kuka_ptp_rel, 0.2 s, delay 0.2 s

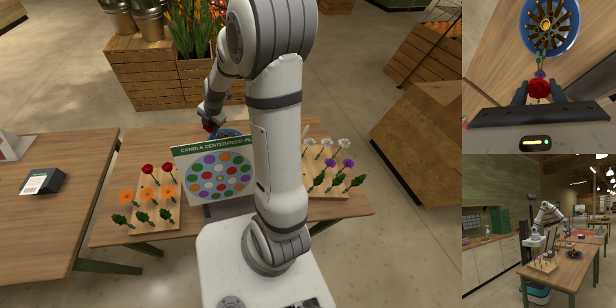R joints -7 22 116 15 34 -137, 546 95 268, 14 16 -98, -72 -66 -21, 43. Torso joints 608. Base. Head -14 54. Camera -5 133 830, 57 -14 -81, -24 -97 0

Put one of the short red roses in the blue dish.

PTP_REL {A1 2.54, A2 0.45, A3 1.43, A4 1.38, A5 -1.58, A6 -4.02}
GRIP(40.7)
